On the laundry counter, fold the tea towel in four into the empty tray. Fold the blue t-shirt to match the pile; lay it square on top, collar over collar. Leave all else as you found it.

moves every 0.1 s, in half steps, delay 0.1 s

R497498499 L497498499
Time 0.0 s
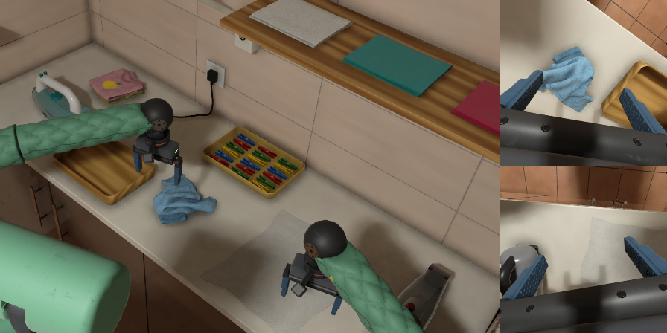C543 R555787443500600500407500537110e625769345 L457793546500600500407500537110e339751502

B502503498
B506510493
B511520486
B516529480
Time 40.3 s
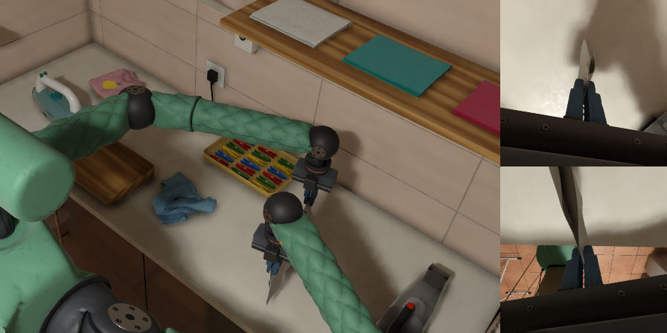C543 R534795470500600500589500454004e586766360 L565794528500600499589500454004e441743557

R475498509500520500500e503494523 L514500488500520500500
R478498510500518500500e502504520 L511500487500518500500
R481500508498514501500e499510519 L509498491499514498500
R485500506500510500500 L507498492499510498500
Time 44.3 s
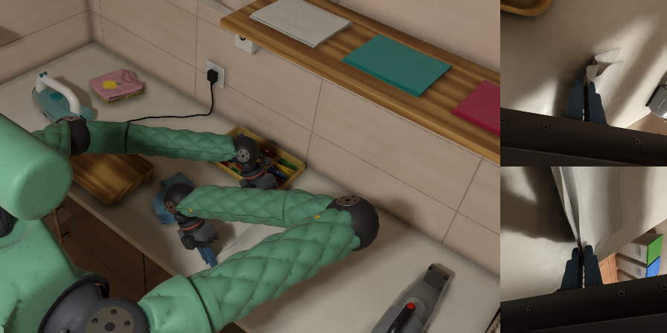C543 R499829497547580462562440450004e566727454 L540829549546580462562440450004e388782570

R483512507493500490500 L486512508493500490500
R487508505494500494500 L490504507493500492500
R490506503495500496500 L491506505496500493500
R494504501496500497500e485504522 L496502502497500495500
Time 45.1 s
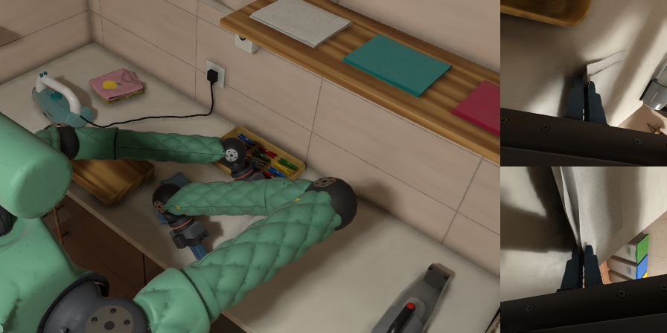C543 R496832499553574458557433454004e558727464 L537832551552574457558433454004e382788569

hold
hold
hold
R500496496501502502521 L501496497500500500521
hold
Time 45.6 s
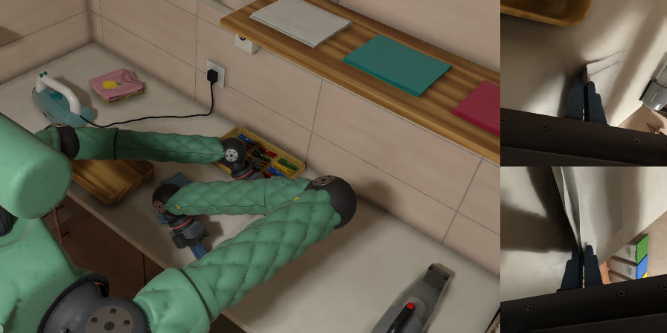C543 R496832499552574458557433453004e558727464 L537832551552574457558433454008e382788569

R500498496500500500500
R499498498
L501496497
hold
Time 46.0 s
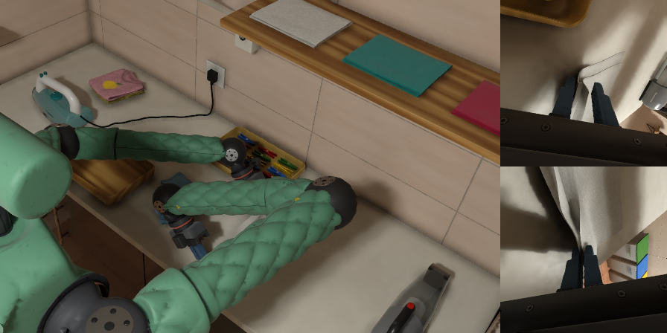C543 R495832499552574458558433453019e558727464 L537832551552574457558433454025e382788569

hold
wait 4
R501498497
R502498495 L502498495
R503498494
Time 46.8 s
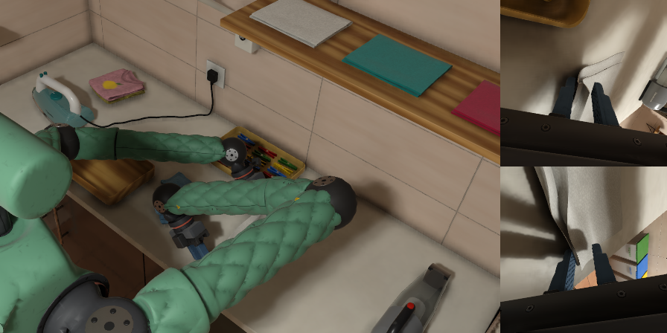C543 R496832499552574458557433453025e558727463 L537832551552574457558433454025e382788569

hold
R501498497 L501496497
hold
hold
R492492502 L494490501
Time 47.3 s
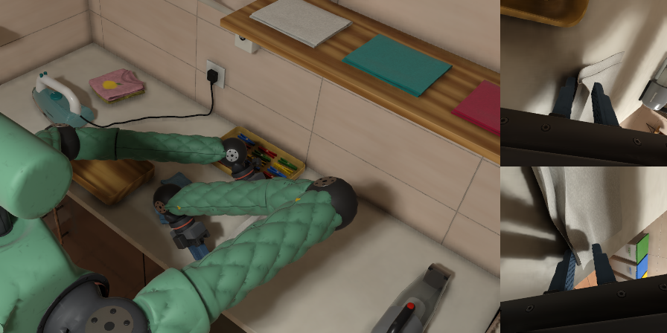C543 R496832499552574458557433453025e558727463 L537832551552574457558433454025e382788569

R484482509 L486482508
R474468519e478482523 L474468519
R468458524e463448536 L468458524
R468452522e466444530 L470452521e486478512
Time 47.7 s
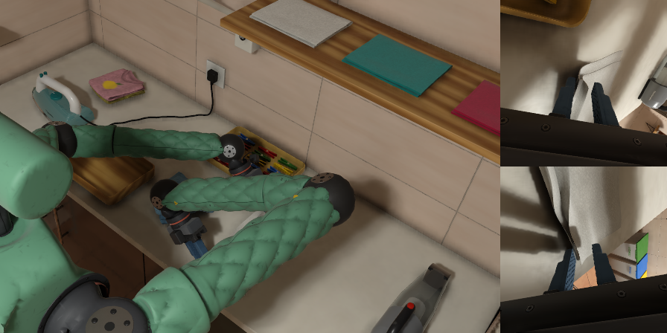C543 R492827502552574458558433453025e553720468 L533827554552574458558433454025e377785571

R478452514504502503500e489464508 L478452514502498504500
R493454504513508507500 L489452506505494513500
R503460494520512512500 L495460496508488523500
R513460491522514515500 L498458492509486525500
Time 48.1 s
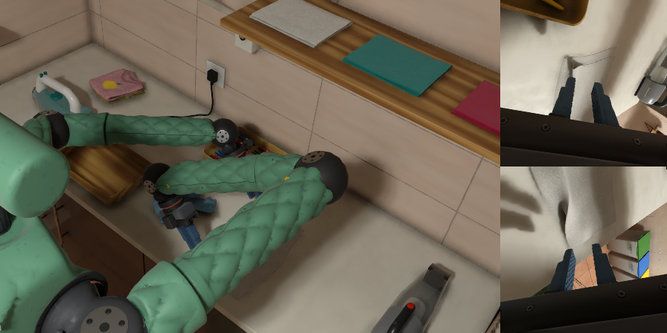C543 R488817505548578461558438447025e556712465 L529818557548578461564438455025e377776574

R517464486521514514500 L496462488509486525500
R520466482523514513500 L495466487509488525500
R524470480520512512500 L497468486507490521500
R524478480514508509500 L500478487506492515500
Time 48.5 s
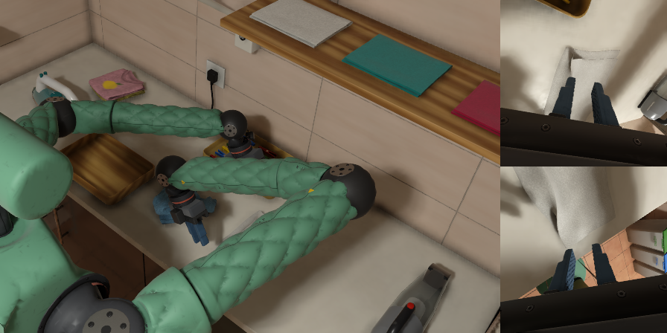C543 R492810503536589471557455432025e567708450 L529810555537588471578454458025e383767577

R516488484507506505500 L501486490503494510500
R507494492 L501494493501498506500
L501496497501500502500
hold
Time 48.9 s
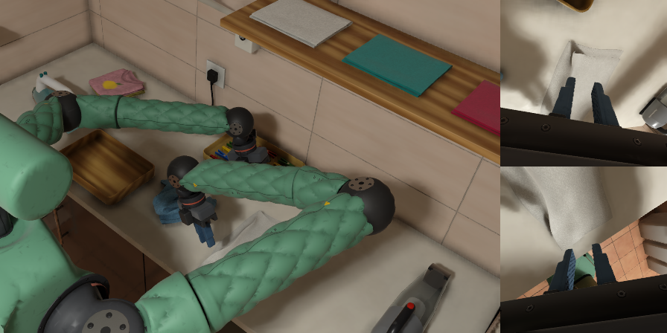C543 R495808500531591474556460428025e570708445 L529808554531591474583460460025e385765577

hold
R503496494503502501540 L497496495501498502540
R509494491503504501540 L499494494501496502540
R516494487503508501540 L500492491502494504540
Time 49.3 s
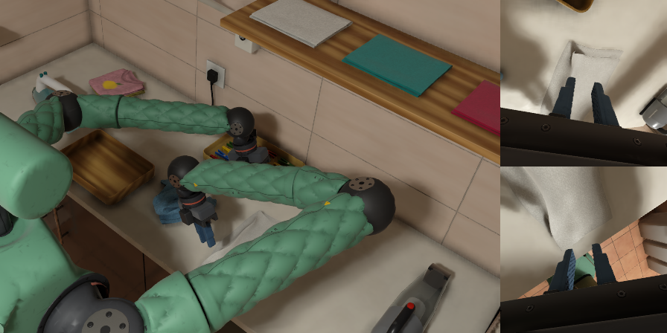C543 R496808500531592474555461427027e571708443 L529808554531591474583461461026e386764577

R520492482505510502540 L499492489501490506540
R531490477508514502520 L498490488499486507523
R538488473511520503500e531498440 L499486485500482509500
R546486471511524503500 L497484481502478512500
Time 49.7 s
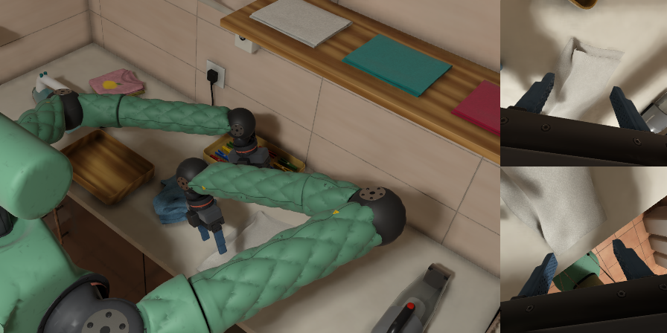C543 R502806496527593476549465420080e577707433 L528806552529593477588464469080e387762577

R552484470513526502500 L495484478503474514500
R555484472514528504500 L495486478501472515500
R555486475515530506500 L495486478501472515500e529482498
R550488480514530504500 L492488477503474514500
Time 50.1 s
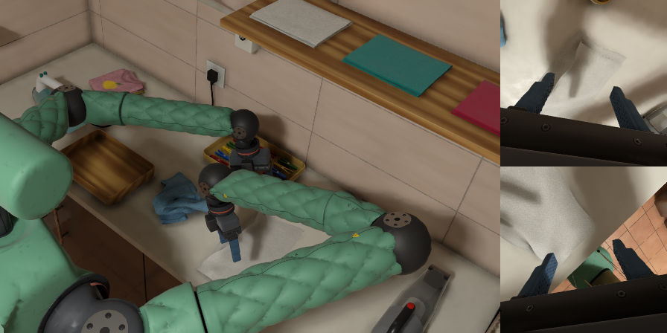C543 R513803490520596480532475409080e585707413 L528804548523596484596475487080e391758578

R546490484515530503500 L489488476501472515500
R540492490515530503500 L489490479501472515500
R540494494514530504500e514510442 L489492479501472515500
R534494500511530503500 L488494477502470512500
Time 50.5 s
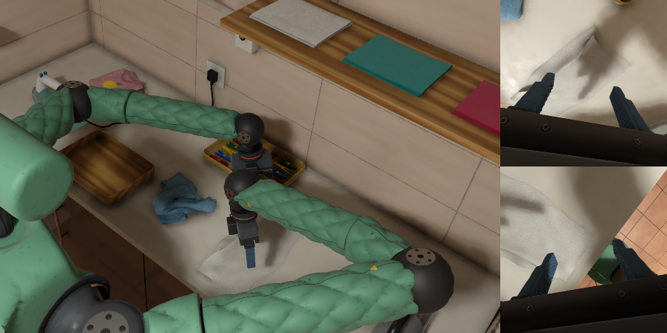C543 R524802487513598488510486401080e589709396 L526802543515598490599486508080e395755577

R531496503511530503500 L488496477501470511500
R531498506508532502500 L488498477500468509500
R532498508506532503500 L488498477501468506500
R532498512506532503500 L486498478503468505500
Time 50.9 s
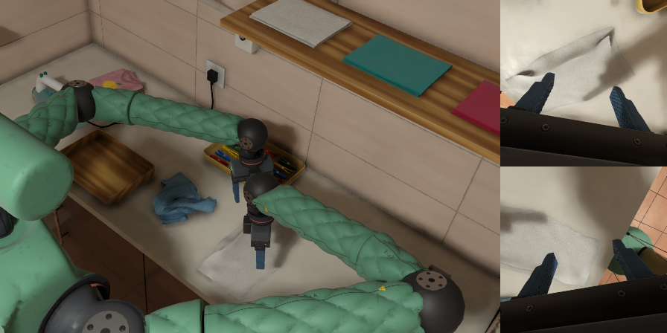C543 R532802488508599492487493401080e591711389 L524802538509599493595493531080e398755576

R533498514505532502500 L485498476503466505500
R532498517505530502500e500508500 L487500475501468506500
R532500521506530503500e499506503 L485502476501468506500
R531502524505530504500 L485502476501468506500
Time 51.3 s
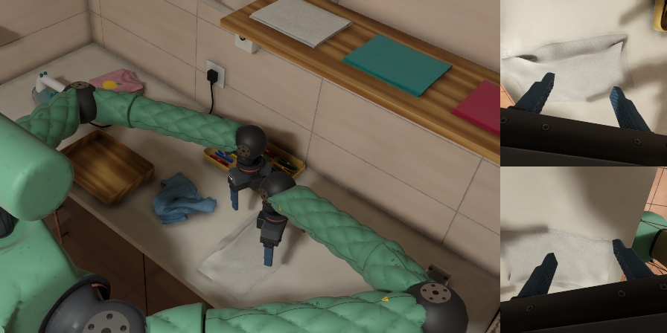C543 R540802492504600495464497407080e591712385 L522802533506600497584497554080e399756576

R529502523504530503500 L485502476501470506500e515504494
R526502522505526502500 L486502478503472505500
R519502522505522502500 L488502482503476505500
R514502517503518501500 L490502485500482504500
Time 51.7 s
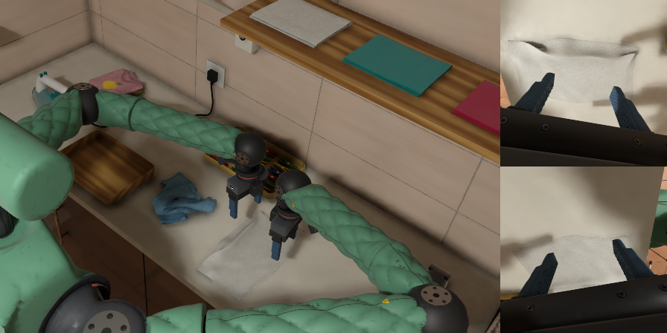C543 R546803497500600498445499417080e591714385 L519803528502600500570499571080e401756575

R510500515503514501500 L490500490499486503500
R507500512503508501500 L492500493501490502500
R501498506502504499500 L494500497
L496498497500498500500
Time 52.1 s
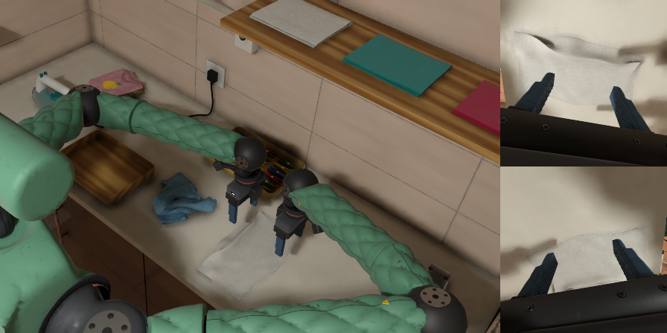C543 R549804500499600500438499422080e591715386 L518804526500600500563500578080e402757575

hold
R497498499500500500500
hold
hold
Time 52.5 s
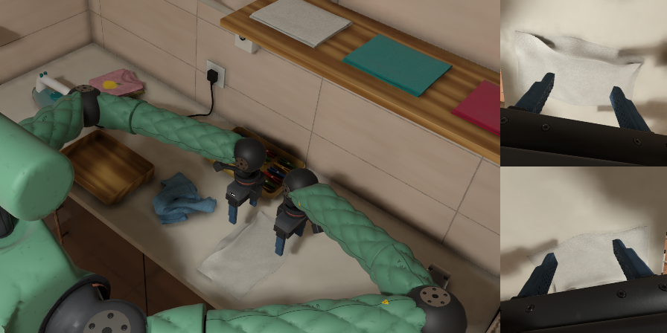C543 R549804500500600500437500422080e591715386 L518804526500600500563500578080e402757575

hold
R494496501 L496496500
L494496501
R494496501
L496498500
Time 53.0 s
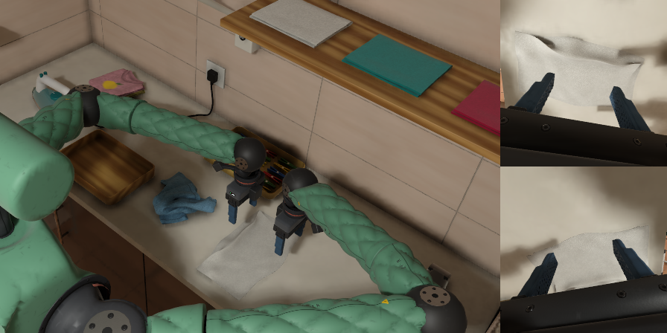C543 R549804501500600500437500422080e591715386 L518804526500600500563500578080e401757575

R497496499
hold
R495498503500500500490 L497500499500500500490
R489502506 L494504501
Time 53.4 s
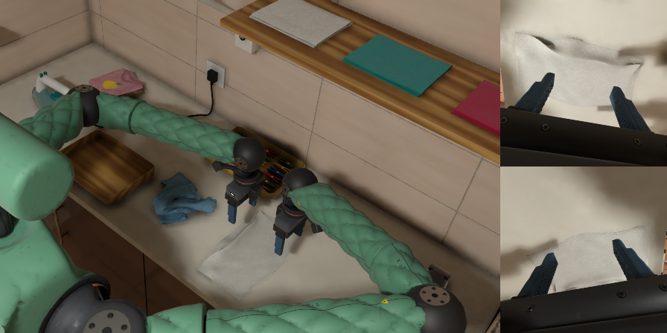C543 R549804501500600500437500422080e591715387 L518804526500600500563500578080e401757575

R483512511 L491510505
R474522519 L486520508
R468530524 L484530509
R464536526 L482538510
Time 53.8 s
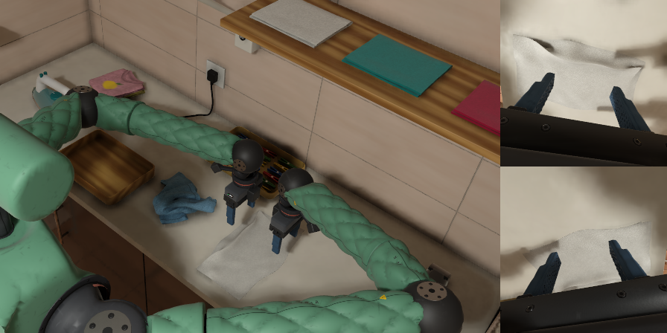C543 R545808504500600500437500422070e591717393 L516808527500600500563500578079e398760575

R465540524e493522554 L484542509
R470544521e493520549 L485542506
R475544516 L487544505
R479546511 L490546503
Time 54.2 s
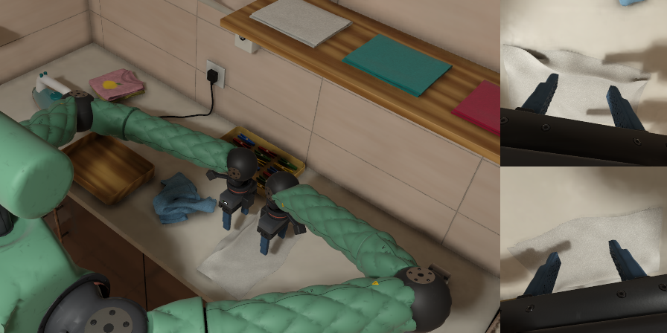C543 R538818509500600500437500422070e589721402 L513818529500600500563500578070e395764575

R483546511 L492548502
R490548507 L495548503
R494548501 L496546500
R496542500 L497542499e503522494
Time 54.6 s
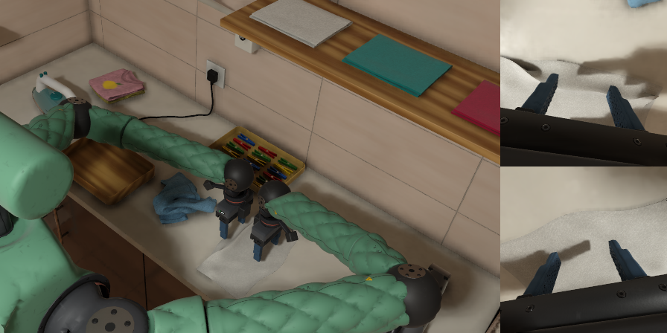C543 R536829511500600500437499422070e588728406 L512829530500600500563500578070e394770573

R496532500e494520519 L497532499e504516495
R497520499 L497520499e506512494
R497508499 L497508499
L497502499
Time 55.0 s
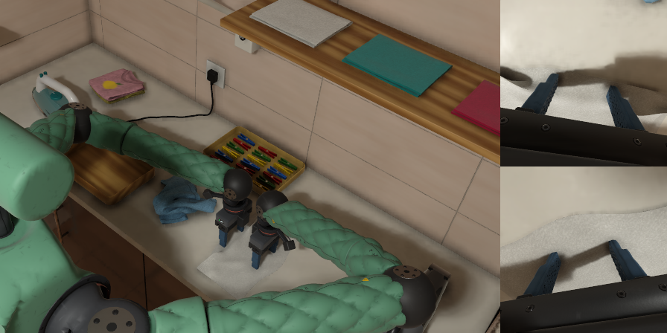C543 R536836511500600500437500422070e588729408 L512836530500600500563500578070e393772573

hold
hold
hold
R497502499500500500490 L497500499500500500490
R497502499500500500490 L497500499500500500490
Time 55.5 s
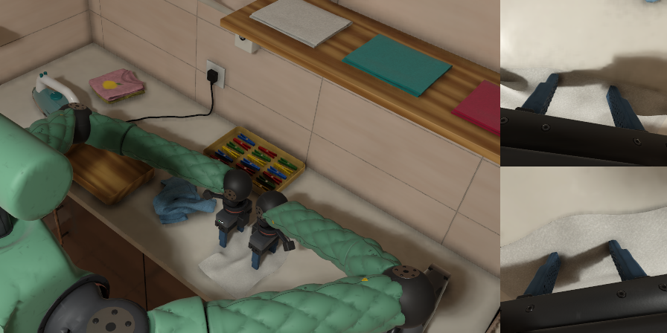C543 R536836511500600500437500422070e588730408 L512836530500600500563500578070e394772573

R497502499500500500490 L497500499500500500490
R497502499500500500492 L497500499500500500490
L497500499500500500492
hold
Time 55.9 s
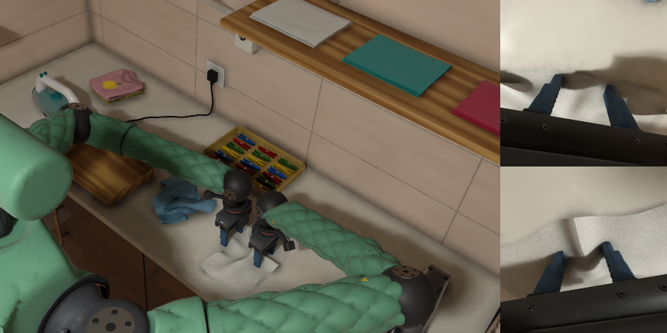C543 R536836511500600500437500422052e588730408 L512836530500600500563500578053e394772573

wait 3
R496502497500500500503
L496500500500500500503
hold
hold
L497500499
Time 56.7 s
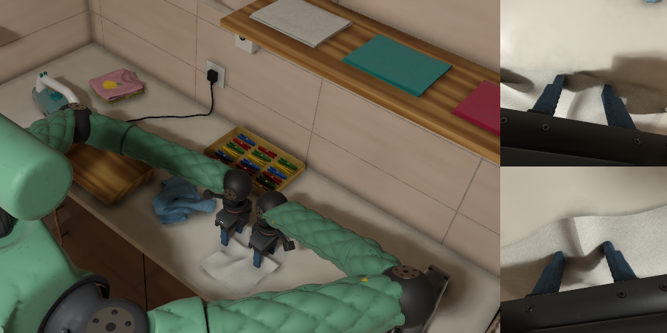C543 R535836511500600500437500422055e588730408 L512836530500600500563500578055e394772573

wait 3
R497502499500500500490 L497500499500500500490
R497502499500500500490 L497500499500500500490
R496502497500500500490 L497500499500500500490
R496502497500500500490 L497500499500500500490
R497502499500500500490
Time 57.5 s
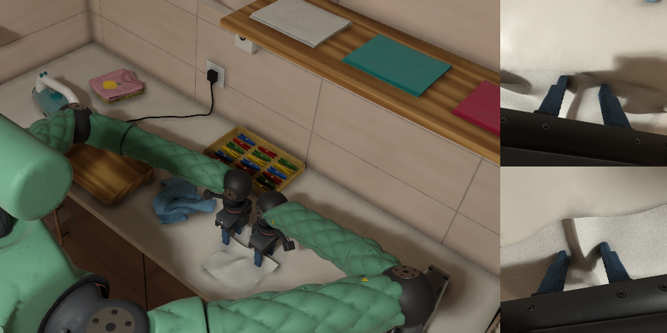C543 R535836511500600500437500422046e588730408 L512836530500600500563500578046e394772573

R497502499500500500490
R497502499500500500494 L497500499500500500497
R498502496500500500504
hold
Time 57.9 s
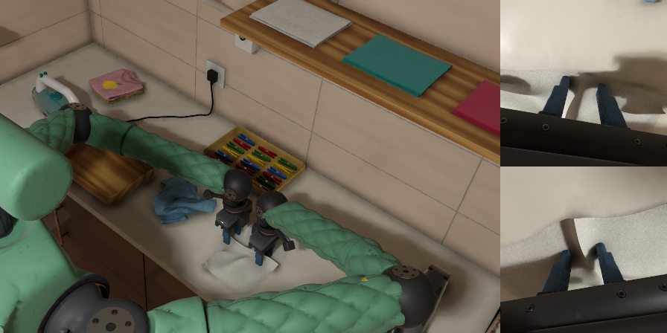C543 R536836511500600500437500422040e588730408 L512836530500600500563500578039e394772573

hold
R497502499
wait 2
R497502499500500500490 L495500498500500500490
R497502499500500500490 L495500498500500500490
R496502497500500500490 L497500499500500500490
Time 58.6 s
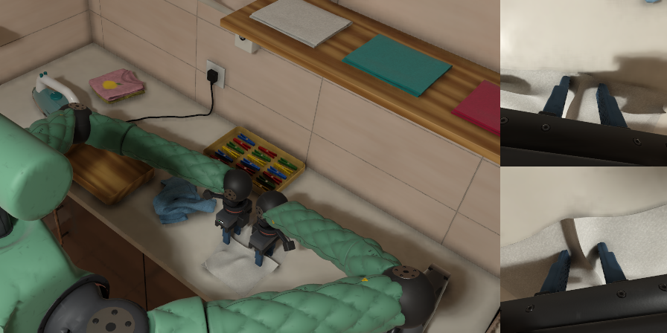C543 R536836511500600500437500422030e588730408 L512836530500600500563500578037e394772573

R496502497500500500490 L497500499500500500490
R497502499500500500490 L497500499500500500493
R497502499500500500490
R496502497500500500504
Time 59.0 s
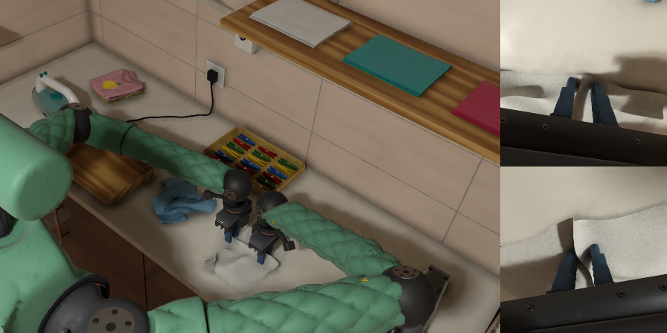C543 R536836511500600500437500422021e588730408 L512836530500600500563500578023e394772573

hold
hold
hold
L497500499500500500503
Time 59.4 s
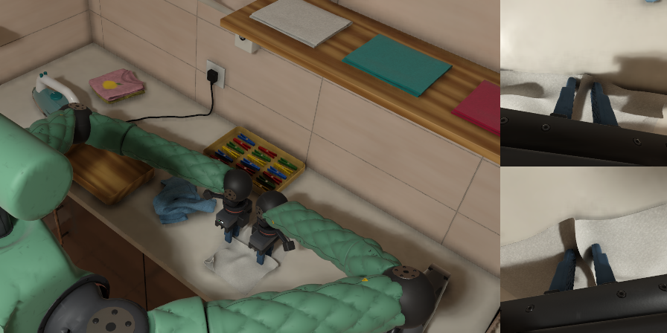C543 R535836511500600500437500422024e588730408 L512836530500600500563500578023e394772573

hold
hold
hold
L496500500500500500497
hold
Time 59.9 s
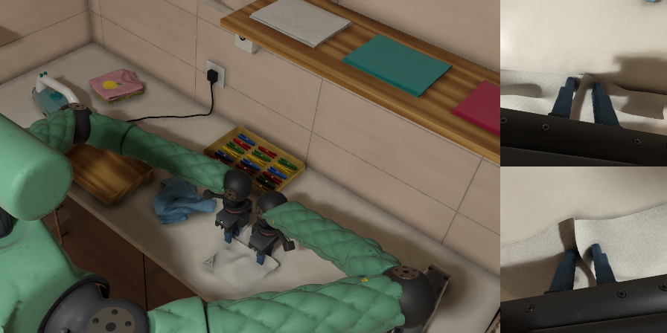C543 R535836511500600500437500422024e588730408 L512836530500600500563500578026e394772573

hold
R497502499500500500490 L497500499500500500490
R497502499500500500490
R497502499500500500490 L496500497500500500497
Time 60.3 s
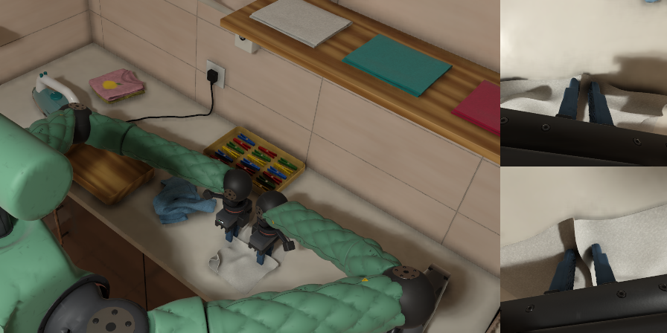C543 R536836511500600500437500422025e588730408 L512836530500600500563500578015e394772573

R497502499500500500491
R496502497500500500497 L496500500
hold
R499502498500500500503
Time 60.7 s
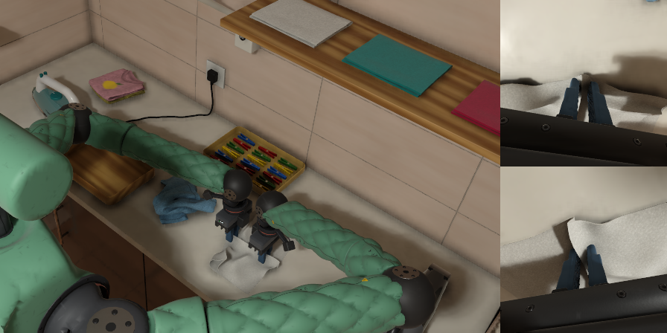C543 R535836511500600500437500422012e588730408 L512836530501600500563500578014e393772573

hold
hold
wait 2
R496502497500500500494 L497500499500500500493
R496502497500500500494 L496500500500500500493
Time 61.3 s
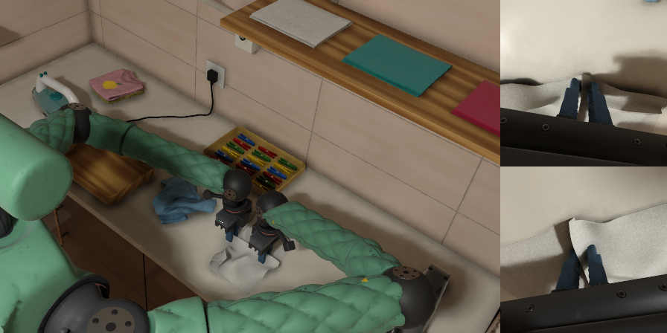C543 R535836511500600500437500422012e588730408 L512836530501600500563500578011e393772573

R497502499500500500494 L496500500500500500495
R497502499500500500494 L496500500500500500495
L497500499501500502495
hold
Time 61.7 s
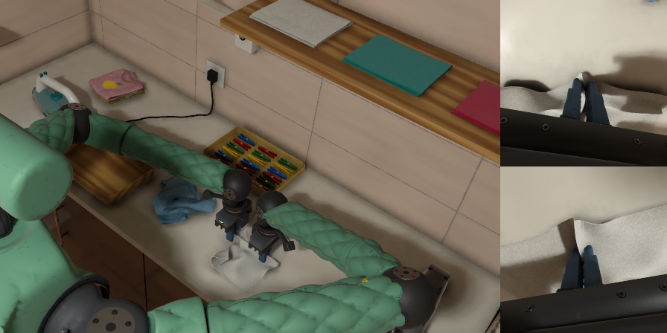C543 R535836511499600500437500422002e588730408 L512836530501600500563500578002e394772573

hold
hold
hold
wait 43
R499502498499500498540 L494500501494500494500
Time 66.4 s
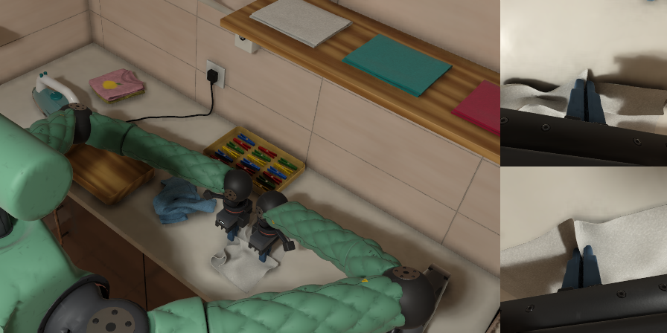C543 R535836511499600500437500422002e588730408 L512836530500600500563500578002e394772573

R499502498499500498540 L496500500491500487500
R497500499500500500540 L494498501486500483500
R496500497500500500540 L496498500481500478500
R498502496500500500526 L496496500479500473500
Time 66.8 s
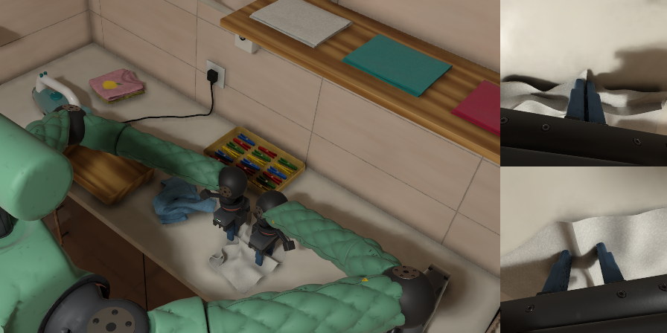C543 R535836512499600500437500422054e588730408 L512836530511599491563500578002e385776573

L496496500479500473500
R498500496 L498498501481500478500
L497500499487500484500
hold
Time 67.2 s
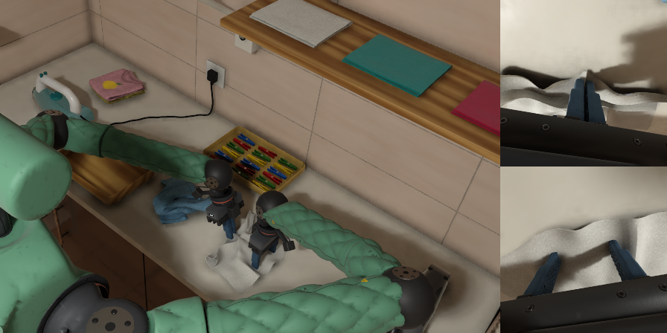C543 R535836511499600500437500422070e588730407 L512835530527594478563500578002e374781573

hold
hold
hold
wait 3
R499492498499500498510
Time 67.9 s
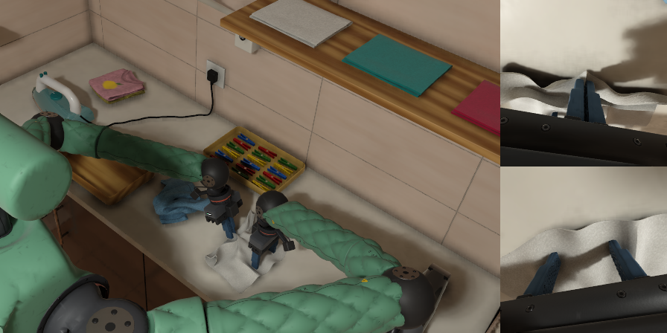C543 R535836511499600500437500422070e588730408 L512834530529593477563500578002e373781573

R499482498
R496472500
R490468503 L497502499499500498500
R480476513
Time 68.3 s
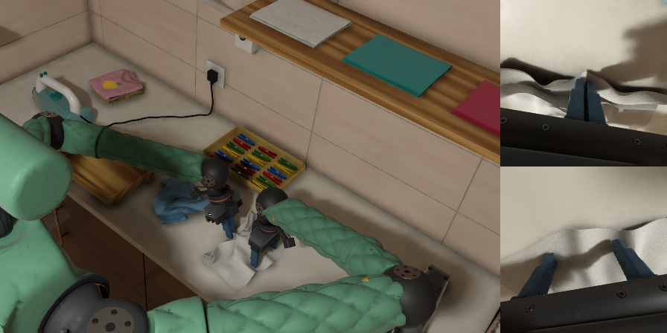C543 R535831512500600500437500422080e588728407 L512834530529593476563500578002e373781573

R471492522
R469498526e485506549
R472502524e488506541
R481514515e489518533
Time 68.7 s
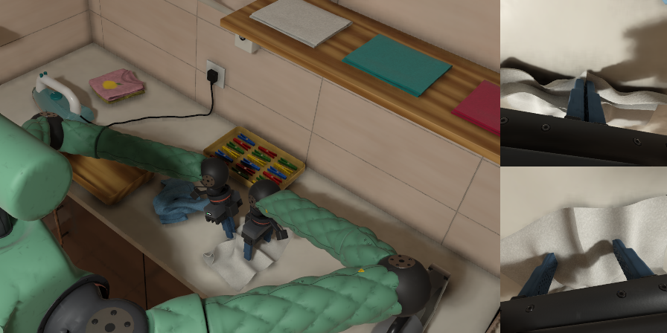C543 R529831517500600500437500422080e586728414 L512834530529593476563500578002e373781573

R488528507e491526525
R496526500e493522520
R499520498
R499508498
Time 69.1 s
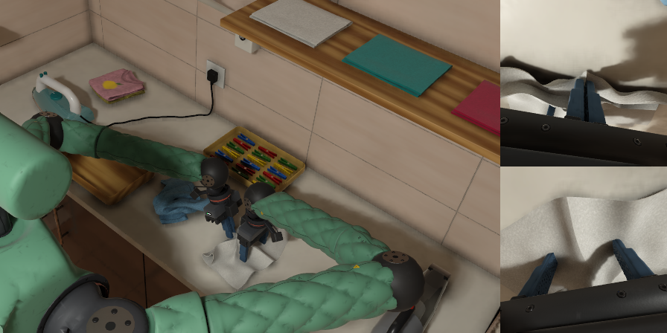C543 R528836518500600500437500422080e585731417 L512834530530593476563500578002e373781573

hold
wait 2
R497504499500500500490
R497504499500500500490
R499504498501500502490
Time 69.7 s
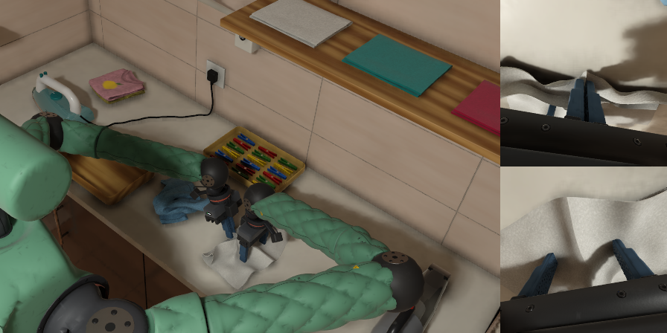C543 R528836518500600500437500422078e585731417 L512834530530593476563500578002e373781573

R499504498501500502490
hold
hold
hold
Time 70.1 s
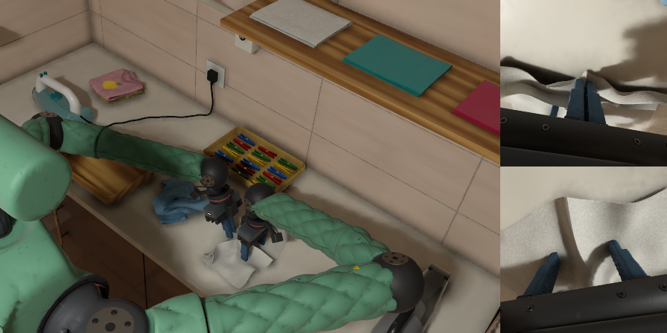C543 R528836518500600501437500422070e585731417 L512834530530593476563500578002e373781573

hold
R498506496498500501497
hold
hold
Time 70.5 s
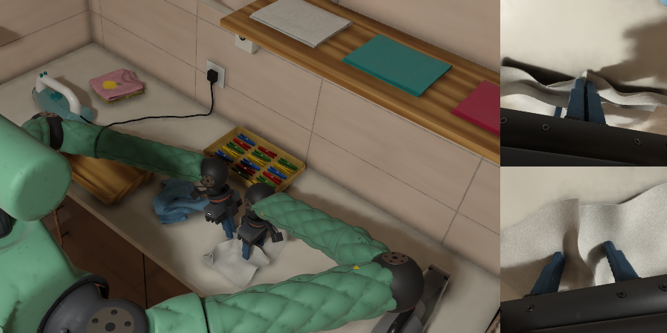C543 R528836518500600500437500422058e585731417 L512834530530593476563500578002e373781573

hold
R498506496498500501490
R498506496498500501490
R497506495500500500490
R497506495500500500490
